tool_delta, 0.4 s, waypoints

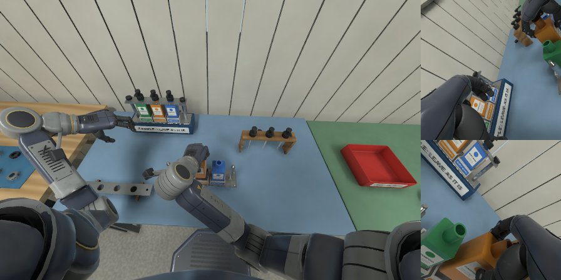R -42 513 287, 26 95 18, 3 -19 98, 47, tips 16 15 125, 23 76 125, 6 77 125, -10 43 56, -22 41 51. L -327 436 359, 12 94 32, -84 27 -47, 71, tips 15 -4 124, 24 -89 125, 6 -89 125, -10 -40 66, -22 -39 60. Base. Camera 661, 0 80 60, 100 0 0

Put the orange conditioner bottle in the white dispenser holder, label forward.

R499496517499501500486t503534491i499483496m500483495r500500500l500500500 L500500500500500500501t500500500m500500500r500500500l500500500 B500500500
